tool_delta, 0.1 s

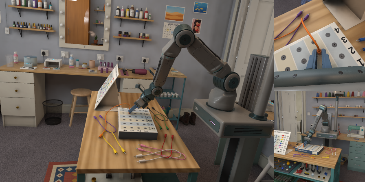R 12 520 1273, -61 77 20, 31 0 95, 11. Base. Camera 1393, 3 29 96, 100 -9 0

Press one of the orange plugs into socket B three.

R498501502500498500515 B500500500
